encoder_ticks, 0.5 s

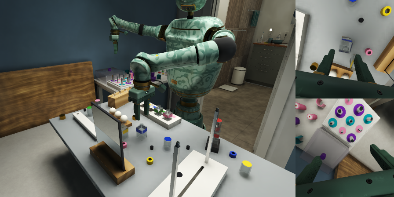R joints 117 88 -97 111 141 -127 94, 377 -465 1055, -1 0 -100, 42 91 0, 110. L joints 99 46 -104 82 120 -92 -4, 552 302 917, 0 0 -100, 93 38 0, 45. Torso joints 315. Base. Camera 854 868 1275, -46 -79 -41, -87 49 2
3383,3049,947,3313,3653,598,3119,110,3169,2567,869,2982,3410,1001,2000,45,315,0,0,2048

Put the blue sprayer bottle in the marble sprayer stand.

3383,3048,947,3313,3653,598,3119,110,3148,2564,871,2975,3387,1022,1991,58,315,0,0,2048
